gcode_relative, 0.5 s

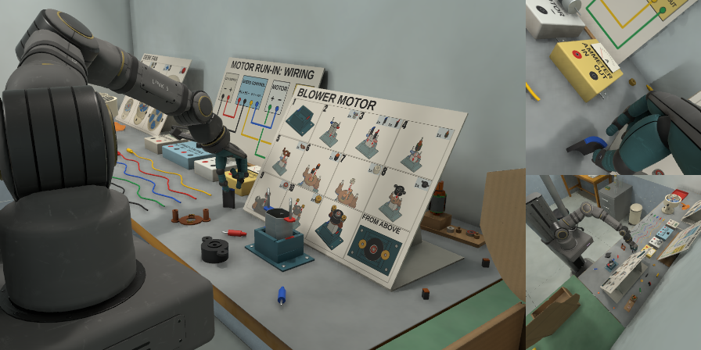R 545 318 53, 0 0 -100, 100 0 0, 12, tips 13 22 104, 13 57 105, 5 37 62. Base. Camera -120 -492 411, 65 70 -30, 73 -68 -1

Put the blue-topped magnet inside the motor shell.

G91 G1 X-0.5 Y-0.2 Z-3.1 A0.0 B0.0 C0.0 S6.7
M100 (thumb) -0.1 4.0 0.0
M100 (index) 0.1 -4.1 0.0
